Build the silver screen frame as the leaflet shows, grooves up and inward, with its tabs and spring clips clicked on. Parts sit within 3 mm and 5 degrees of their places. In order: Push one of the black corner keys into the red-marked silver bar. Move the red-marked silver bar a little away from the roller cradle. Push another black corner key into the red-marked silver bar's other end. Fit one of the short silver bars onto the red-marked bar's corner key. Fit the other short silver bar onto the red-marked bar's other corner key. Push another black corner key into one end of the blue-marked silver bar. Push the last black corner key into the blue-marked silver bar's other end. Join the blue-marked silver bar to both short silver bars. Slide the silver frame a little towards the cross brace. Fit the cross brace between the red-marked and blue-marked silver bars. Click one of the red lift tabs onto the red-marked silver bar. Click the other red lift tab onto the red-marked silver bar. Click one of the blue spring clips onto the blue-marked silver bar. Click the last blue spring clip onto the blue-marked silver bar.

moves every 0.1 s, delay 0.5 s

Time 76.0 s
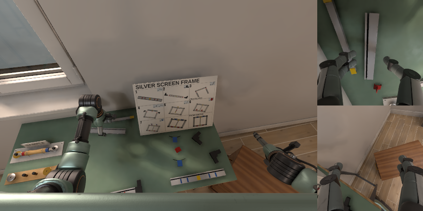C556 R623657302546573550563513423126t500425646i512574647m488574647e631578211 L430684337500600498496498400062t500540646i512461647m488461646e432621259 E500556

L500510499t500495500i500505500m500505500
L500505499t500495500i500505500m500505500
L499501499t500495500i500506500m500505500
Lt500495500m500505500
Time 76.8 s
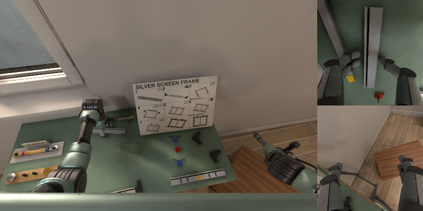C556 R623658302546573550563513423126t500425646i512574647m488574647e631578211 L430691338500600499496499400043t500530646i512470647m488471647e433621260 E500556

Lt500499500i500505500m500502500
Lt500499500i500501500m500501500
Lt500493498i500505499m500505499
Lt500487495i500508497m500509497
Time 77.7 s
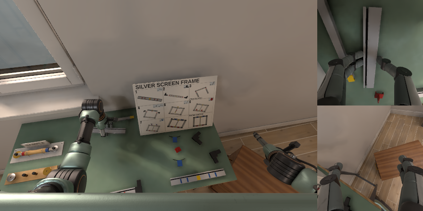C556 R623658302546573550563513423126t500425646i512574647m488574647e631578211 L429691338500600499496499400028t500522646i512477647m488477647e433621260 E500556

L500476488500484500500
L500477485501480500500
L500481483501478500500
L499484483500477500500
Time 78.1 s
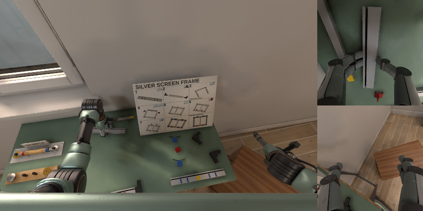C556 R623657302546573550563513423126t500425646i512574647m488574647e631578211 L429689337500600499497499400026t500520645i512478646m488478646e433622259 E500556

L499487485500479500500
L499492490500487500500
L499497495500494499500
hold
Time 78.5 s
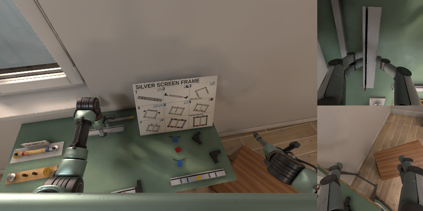C556 R623657302546573550563513423126t500425646i512574647m488574647e631578211 L430680332500600500524500403026t500521645i512478646m488478646e431623252 E500556

hold
L500499499
B493497500
B482491500
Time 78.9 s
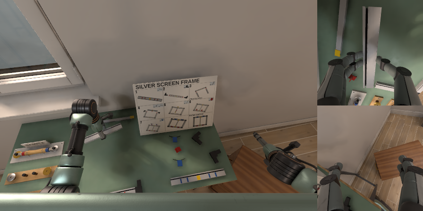C556 R623657302546573550563513423126t500425646i512574647m488574647e631578211 L430677328500600500544500410026t500521645i512478646m488478646e430624248 E500556

B469485500
B459480500
B451476500
B446473501
B444473501
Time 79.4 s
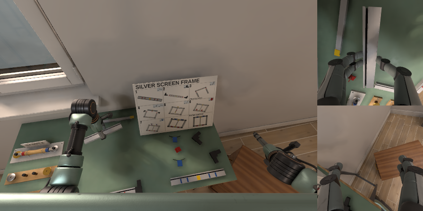C556 R623657302546573550563512423126t500425646i512574647m488574647e631578210 L430677327501600500545499411026t500521645i512478646m488478646e430624247 E500556

B446474500
B451476500
B460480500
B470486500
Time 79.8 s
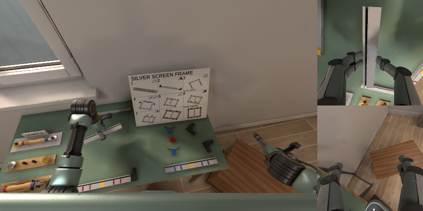C556 R623657301546573550563512423126t500425646i512574647m488574647e631577211 L430677326501600500545500411026t500521645i512478646m488478646e430624247 E500556

B482492500
B493497500
L497502503499500500500
L498502503
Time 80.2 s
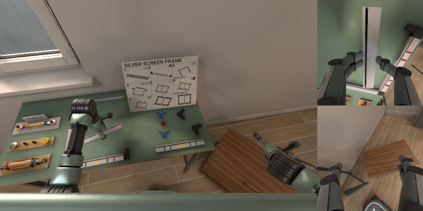C556 R623657303546573550563513424126t500425646i512574647m488574647e630578212 L429677328500600500545500411026t500521645i512478646m488478646e429624249 E500556

hold
hold
hold
hold
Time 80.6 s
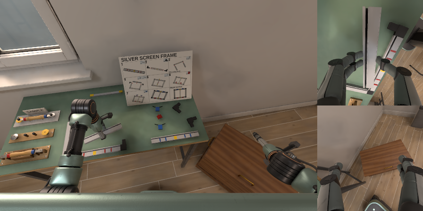C556 R622657303546573550563513424126t500425646i512574647m488574647e630579213 L429676328500600500545500411026t500521645i512478646m488478646e429624250 E500556

hold
hold
hold
L502499502500495500500
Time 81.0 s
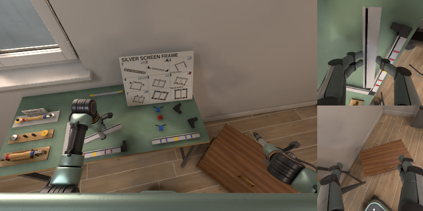C556 R623658302546573550563512423126t500425646i512574647m488574647e631578211 L430677327500600499545499411026t500521645i512478646m488478646e430624248 E500556

L505498505500489500500
L508498509500483500500
L510499512500478500500
L511501513500477500500
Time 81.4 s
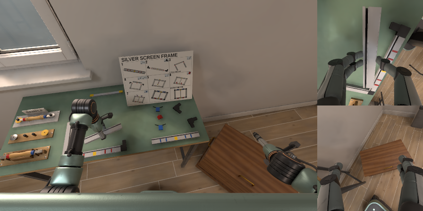C556 R623657302546573550563513423126t500425646i512574647m488574647e631578211 L430677327500600499545499411026t500521645i512478646m488478646e430624248 E500556

L512501514501476500500
L512501514501476500500
L511502513500475501500
L511503513500476500500
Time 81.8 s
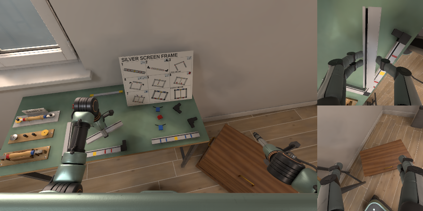C556 R623657302546573550563513423126t500425646i512574647m488574647e631578211 L432677330500600499558499418026t500521645i512478646m488478646e432624251 E500556

L511504514501476500500
L511505514501476500500
L511505513500476500500
L512506513500476500500
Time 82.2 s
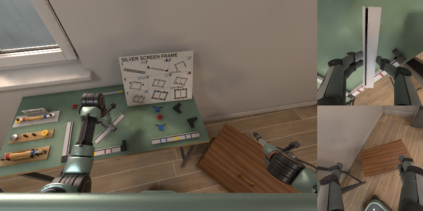C556 R623658302546573550563513423126t500425646i512574647m488574647e631578211 L437678337500600500585500447026t500521645i512478646m488478646e439622258 E500556

L511508513501476500500
L509513511501480500500
L507517508500485500500
L503516504500491500500
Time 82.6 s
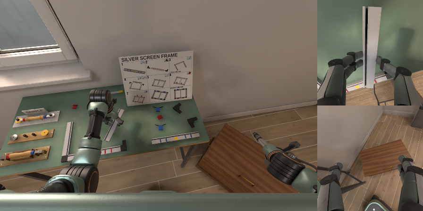C556 R623658302546573550563513423126t500425646i512574647m488574647e631578211 L442680343500600500597500477026t500521645i512478646m488478646e442621263 E500556

L500513501
L499509499
L499505499
L499502499
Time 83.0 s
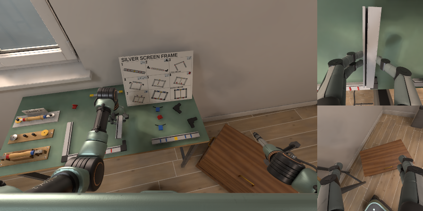C556 R623658302546573550563513423126t500425646i512574647m488574647e631578211 L447684348500600500599500510026t500521645i512478646m488478646e445618269 E500556

L499501499
hold
hold
hold
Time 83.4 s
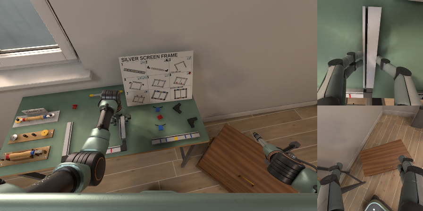C556 R623658302546573550563513423126t500425646i512574647m488574647e631578211 L448690350500600500598500518026t500521645i512478646m488478646e446617271 E500556

hold
hold
hold
hold
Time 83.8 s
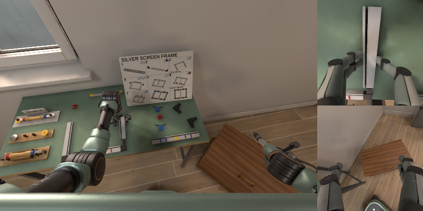C556 R623658302546573550563513423126t500425646i512574647m488574647e631578211 L448691350500600500598500518026t500521645i512478646m488478646e446617271 E500556

L499500498
L500501495
L500500493
L501499492
L501499493
L500500494
hold
L500499498
hold
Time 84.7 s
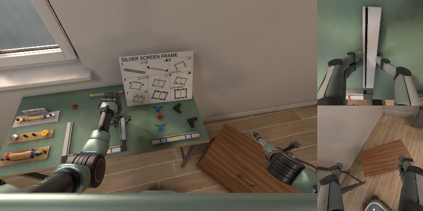C556 R623658302546573550563513423126t500425646i512574647m488574647e631578211 L448692348500600500598500518026t500521645i512478646m488478646e446618270 E500556

hold
L499499499
hold
hold
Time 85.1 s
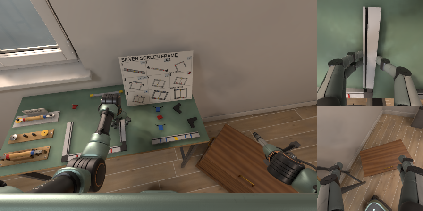C556 R623658302546573550563513423126t500425646i512574647m488574647e631578211 L448692346500600500598500518026t500521645i512478646m488478646e446619268 E500556

hold
L500499497
L500500494
L501500490
L502499489
L501499490
L500500493
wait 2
